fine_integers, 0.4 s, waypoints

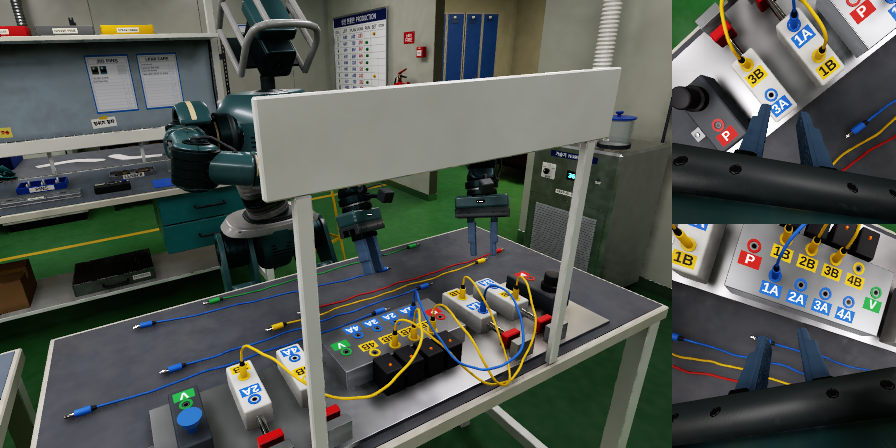R 489 33 123, 46 2 -89, 47 -85 23, 30. L 545 284 120, 35 -21 -91, -77 -62 -15, 30. Base. Camera 1161 -384 530, -83 42 -36, 46 89 -4
48895,3347,12315,28332,8056,6971,3013,54525,28363,12041,27212,-13486,6458,3018,0,0,0

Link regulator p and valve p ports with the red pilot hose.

45296,683,10838,25801,12314,1727,3013,48955,34709,10400,27866,-17788,1393,3018,6,1,-2
